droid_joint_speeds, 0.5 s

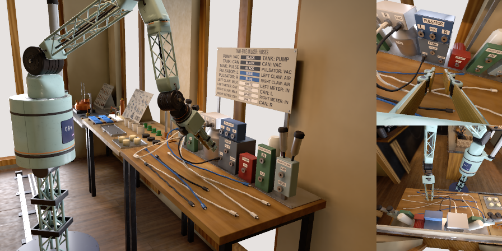R joints 16 57 112 -74 -41 16, 871 -25 185, 48 51 -71, 72 -70 -1, 28. Torso joints 335. Base. Camera 947 -1480 639, -12 96 -24, 99 13 2

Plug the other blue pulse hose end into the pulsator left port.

[0.03, 0.33, -0.67, -0.67, -0.03, 0.53, 0.90, 0.000, 0.000, 0.000, 0.000]
